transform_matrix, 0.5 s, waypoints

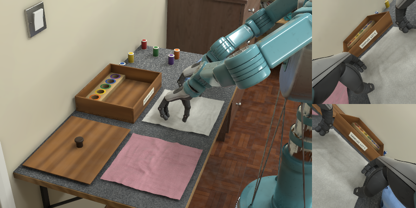R 467 86 30, -1 -1 -100, 100 0 -1, 50, tips 15 14 125, 21 79 126, 4 79 125. L 467 282 32, -1 0 -100, -100 0 1, 49, tips 15 -15 124, 21 -79 125, 4 -79 126. Base. Camera 101 1450 845, 30 -79 -53, -93 -36 1
right matrix: 0.002 1.000 -0.012 0.467 1.000 -0.002 -0.007 0.086 -0.007 -0.012 -1.000 0.030; gripper: 0.050; thumb: 0.015 0.014 0.125; index: 0.021 0.079 0.126; middle: 0.004 0.079 0.125
left matrix: 0.001 -1.000 -0.015 0.467 -1.000 -0.001 0.002 0.282 -0.002 0.015 -1.000 0.032; gripper: 0.049; thumb: 0.015 -0.015 0.124; index: 0.021 -0.079 0.125; middle: 0.004 -0.079 0.126
base: 0.000 0.000 0.000

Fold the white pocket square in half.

right matrix: 0.001 1.000 -0.011 0.467 1.000 -0.001 -0.004 0.089 -0.004 -0.011 -1.000 0.015; middle: 0.004 0.080 0.125
left matrix: 0.001 -1.000 -0.014 0.467 -1.000 -0.001 0.002 0.284 -0.002 0.014 -1.000 0.018; gripper: 0.050; thumb: 0.015 -0.014 0.124
